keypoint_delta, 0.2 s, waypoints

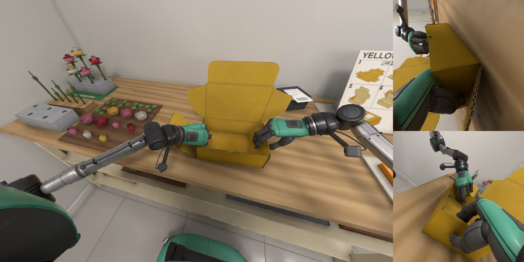R 218 381 282, -38 92 8, -91 -39 16, 21, tips 15 27 124, 22 63 126, 3 63 125, -10 41 62, -22 39 56. L 5 404 360, 16 63 76, -98 -1 22, 0, tips 15 -41 125, 25 -53 126, 7 -54 125, -11 -43 56, -22 -42 51. Base. Camera 1274, -3 72 69, 100 4 0

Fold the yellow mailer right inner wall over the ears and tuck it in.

R502512502486494498514506494t501504499i500498500m500497499r500499501l500500500 L498514501500492505500492505t502476490i496514494m499509495r500501500l501502501 B500500500
